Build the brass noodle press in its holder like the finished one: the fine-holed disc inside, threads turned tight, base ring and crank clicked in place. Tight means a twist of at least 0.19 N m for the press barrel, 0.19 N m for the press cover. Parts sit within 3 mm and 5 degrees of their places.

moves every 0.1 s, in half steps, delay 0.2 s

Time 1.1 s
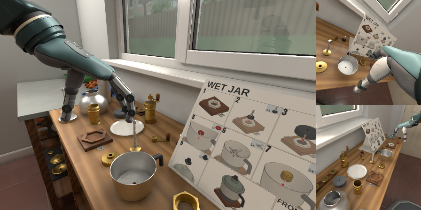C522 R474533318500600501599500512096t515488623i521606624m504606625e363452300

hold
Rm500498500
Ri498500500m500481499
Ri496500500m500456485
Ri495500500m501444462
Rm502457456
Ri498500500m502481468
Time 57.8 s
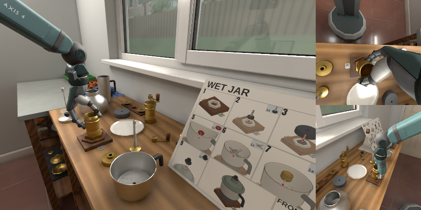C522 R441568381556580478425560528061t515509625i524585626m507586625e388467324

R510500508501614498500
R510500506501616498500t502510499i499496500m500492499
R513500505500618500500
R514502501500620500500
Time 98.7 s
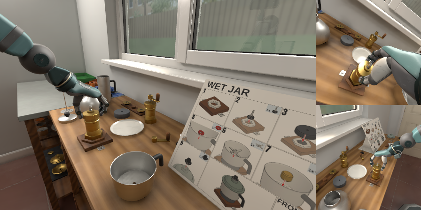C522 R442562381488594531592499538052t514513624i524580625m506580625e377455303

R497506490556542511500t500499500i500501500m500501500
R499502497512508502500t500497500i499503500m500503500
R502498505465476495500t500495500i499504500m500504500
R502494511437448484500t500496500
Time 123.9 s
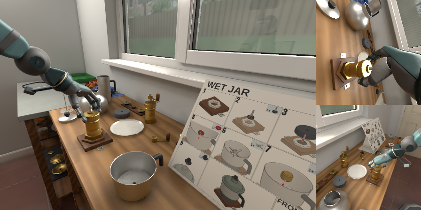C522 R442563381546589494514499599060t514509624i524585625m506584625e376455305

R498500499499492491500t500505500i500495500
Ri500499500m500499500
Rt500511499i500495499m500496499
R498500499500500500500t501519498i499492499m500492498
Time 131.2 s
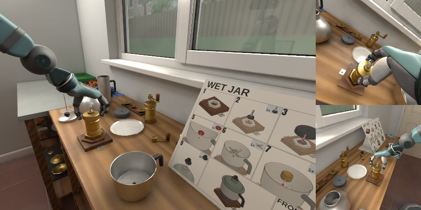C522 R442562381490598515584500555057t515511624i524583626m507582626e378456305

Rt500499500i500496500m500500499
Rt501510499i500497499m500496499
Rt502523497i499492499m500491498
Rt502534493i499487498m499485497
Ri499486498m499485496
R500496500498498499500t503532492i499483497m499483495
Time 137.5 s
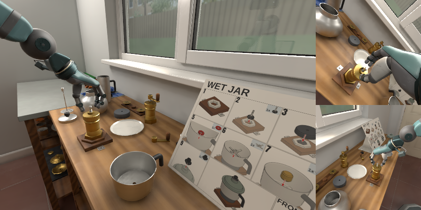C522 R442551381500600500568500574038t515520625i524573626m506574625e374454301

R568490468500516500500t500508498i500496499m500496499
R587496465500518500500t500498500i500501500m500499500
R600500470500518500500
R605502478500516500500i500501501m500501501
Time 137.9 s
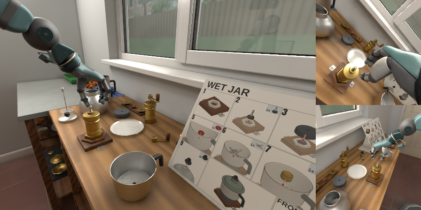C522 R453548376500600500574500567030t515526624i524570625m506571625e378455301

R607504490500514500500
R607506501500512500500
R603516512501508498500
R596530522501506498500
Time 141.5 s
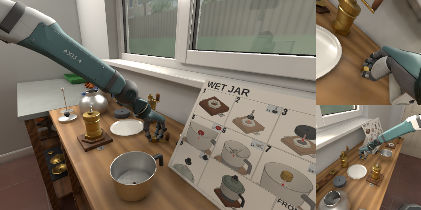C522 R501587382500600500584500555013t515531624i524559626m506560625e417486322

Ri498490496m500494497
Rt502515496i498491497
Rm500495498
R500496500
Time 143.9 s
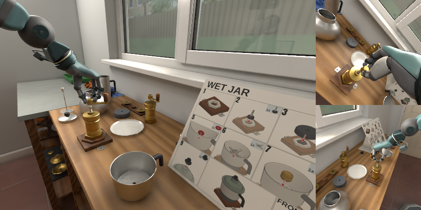C522 R442548381500600500568500573013t515532624i526558626m507560625e373453300

hold
hold
R500500500501498498500
R498500499502496494500
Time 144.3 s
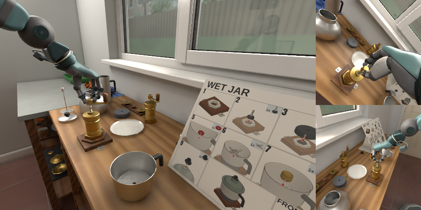C522 R442548381500600500568500573013t515532624i526558626m507560625e373453300

R496502499505496493500
R496504499505496491500
R498506499
R498508499
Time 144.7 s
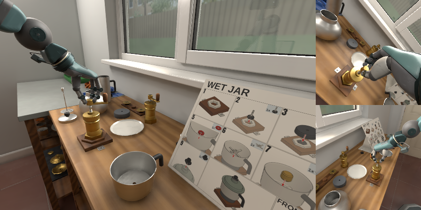C522 R442548381505600503566495575013t515532624i526558626m507560625e372453299

R500510500t505520493i496486495
R500510500
R500510500501500498500
R500510500
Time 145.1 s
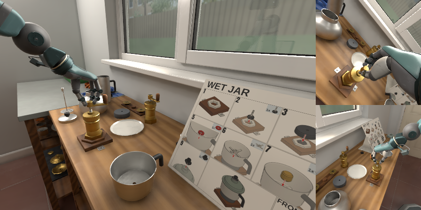C522 R442550381505600503565494576013t516531624i525559626m507560625e373453300

R500508500
hold
hold
R500500500
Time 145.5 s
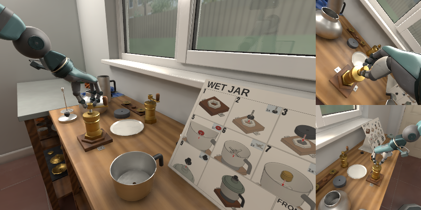C522 R442552381506600504565493576013t517531624i525559626m507560625e373454300

hold
Rt502510497i498493497m499496498
Rt499500500i500499500m500499500
Rt500498500i500502500m500502500
Rt500496500i500504500m501505500
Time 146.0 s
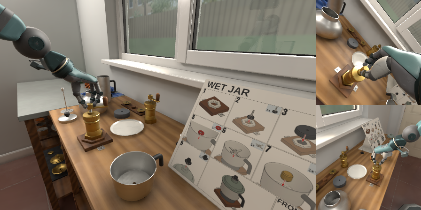C522 R442552381506600504565493576014t517531624i525559626m506560625e373454300

Rt500495500i500510500m500507500
Ri499509499m500507500
Rt499499500i499505500m499503501
hold
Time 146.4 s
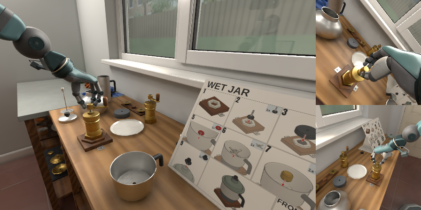C522 R442552381506600504565493576024t516526625i525566626m507566625e373454300

R500490500i499499500
R500472500
R500468500497502503500t500508500i500488500m500489500
R500484500494504510500t500504499i500498499m500498499
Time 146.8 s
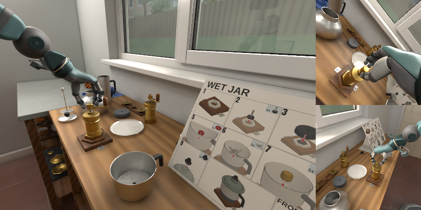C522 R442550381506600504565493576027t515526625i524568626m506567626e372453299

R502498501494506510500t500511498i499495499m500495498
R502502501t500505500i500495500m500495500
R500500500499500502500t500502500i500496500m500496500
Rt500501501i500495500m500496501
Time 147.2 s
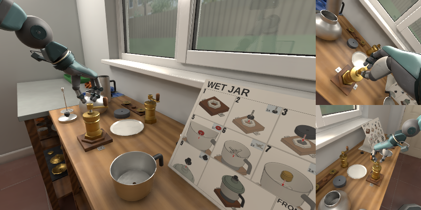C522 R442547381500600500567500574014t515533624i523562625m506562625e373453300

Rt500503501i500494500m500495500
Rt500504500i500495500
Rt500505500i500494500m500494500
Rt500506500
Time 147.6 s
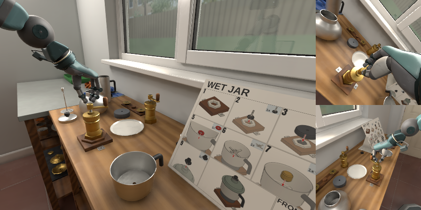C522 R442547381500600500567500574005t515536625i524556626m506556626e373453300

Rm500497500
Rt500504499i499496499m500497499
Rt500509497i499495498m500495498
Rt501512495i498493497m500494497
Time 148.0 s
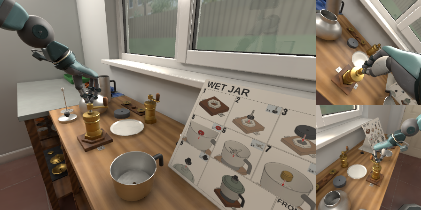C522 R442547381500600500567500574000t515541625i524551626m506551626e373453300

Rt500507497i499496498m500497498
Rt500502499i500499499m500499499
R500502500t500502499
R500508500t500503499
R500514500i499498500
R499516497
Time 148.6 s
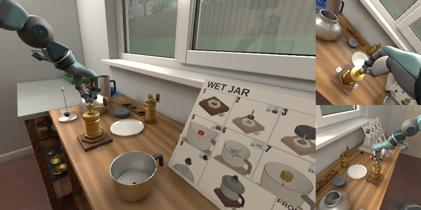C522 R442548381500600500567500574000t515542624i524550625m507550625e373453300

R499518497t500504499
R499524497t501512496i498494498m499495498
R499526497t502518493i497491496m499491496
R499526497t502519492m499491495
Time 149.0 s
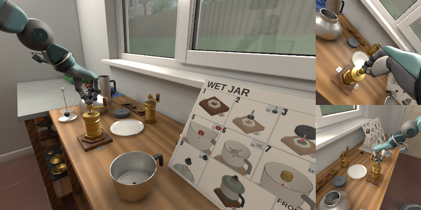C522 R442549381501600501567499574000t515542624i524550626m507550625e373453300

Rt502515494i498492496m499494496
Rt502513495i498493497m498496497
Rt502515494m498495497
R499522497
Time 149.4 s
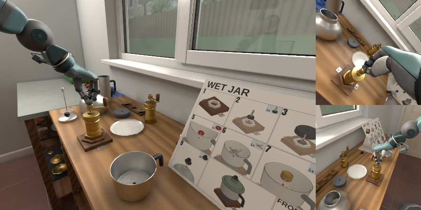C522 R442549381501600501567499574000t515542624i524551625m506549624e373454300

R501510498t501508497i499497498m500500499
R503492499499502502500t500497500i500505500m501507501
R501466496503508503500t500479501i501521501m501517501
R499442491510518506500t500466501i500530501m500528501
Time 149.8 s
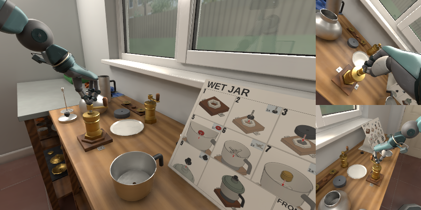C522 R442549381500600501567500574000t515544623i524551625m506550624e373454300

R496432488521532512500t500459501i501536501m500538501
R495432485528542515500t500461498i499538498m500541500
R496440483532544517500t500474498m500529499
R494450483531544519500t500486498
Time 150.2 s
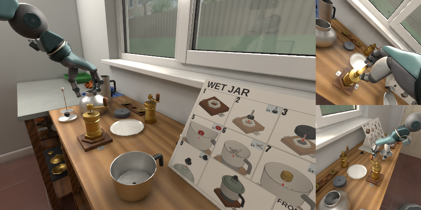C522 R441537380494599513580497561062t515508625i525585627m506584626e366452292

R494458483531542519500t500495499
R495464485530538516500
R496472488524528511500m500501500
R497482492516518508500
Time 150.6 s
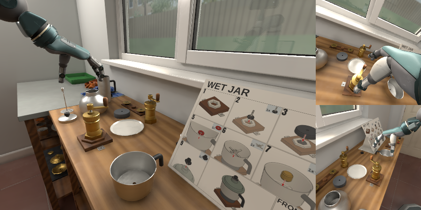C522 R439526377490592539595497531096t515488623i524605624m506606625e359451285

R499494497507510505500
hold
R502500501500500500500
R500500500
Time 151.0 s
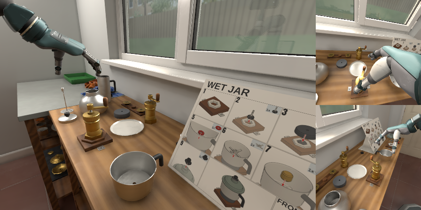C522 R439523376490587549598500520096t515488623i524605624m506606625e357451283

hold
hold
hold
hold
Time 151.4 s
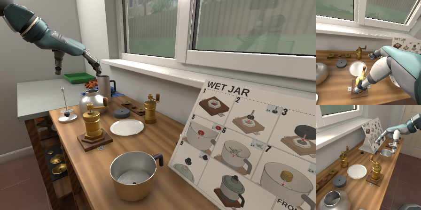C522 R439523376490587549598500520096t515488623i524605624m506606625e357451283

hold
hold
hold
hold
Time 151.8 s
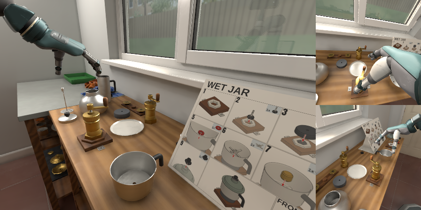C522 R439523377490587549598500520096t515488623i524605624m506606625e357451283

done
